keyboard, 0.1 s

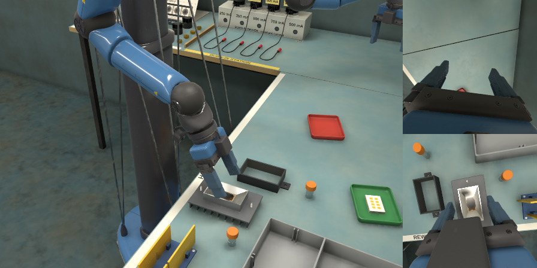R 59 632 717, 40 89 -19, -44 0 -90, 78. L 620 508 1263, 5 100 0, 65 -4 -76, 94. Base. Camera 712, 0 57 82, 100 0 0

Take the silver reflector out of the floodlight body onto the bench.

R> f6
